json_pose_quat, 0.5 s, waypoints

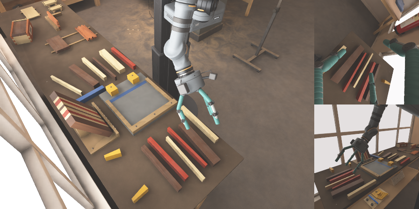R 622 -320 189, 72 4 -69, 69 4 72, 128. Base. Camera 916 -710 863, -54 32 -78, 51 86 0
{"arm": {"position": [0.622, -0.320, 0.189], "rotation": [0.269, 0.632, 0.669, 0.283], "gripper": 0.128}, "base": [0.000, 0.000, 0.000]}

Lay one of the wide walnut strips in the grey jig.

{"arm": {"position": [0.621, -0.320, 0.142], "rotation": [0.266, 0.630, 0.674, 0.280], "gripper": 0.088}}
